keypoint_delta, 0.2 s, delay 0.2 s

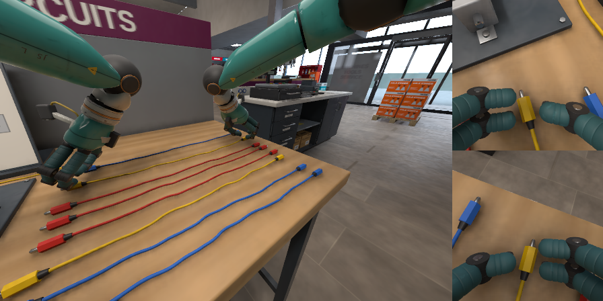R 69 194 531, 40 80 45, 85 -14 -51, 19, tips 0 -19 129, 12 17 130, -12 17 131. L -322 189 255, -53 81 -25, -23 14 96, 20, tips 0 19 129, 12 -18 130, -12 -18 130. Base. Head -26 26. Camera 1061, 0 43 90, 100 0 0

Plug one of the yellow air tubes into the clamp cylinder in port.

R500512499494500503502499500t500500500i500500500m500500500 L501513500498501504500500496t500500500i500500500m500500500 B500500500 E501500
